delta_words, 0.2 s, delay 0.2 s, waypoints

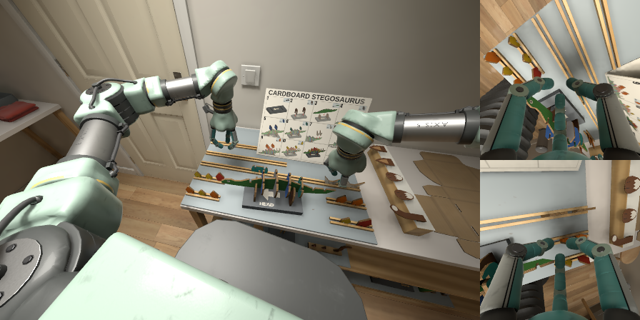R 343 444 320, 34 93 13, 64 -13 -76, 23, tips 0 -20 146, 17 10 146, -17 10 146. L -54 421 458, 0 100 0, 21 0 98, 24, tips 0 20 147, 17 -10 146, -17 -10 147. Base. Camera 586, 0 75 66, 100 0 0

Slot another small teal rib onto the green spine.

R right 35 down 8 away 13 tipnear 1 cw 11 tipright 2 close 1t500499500i500500500m500500500 L right 55 down 23 near 11 tipaway 0 close 1t500500499i500500500m501500499 B500501500
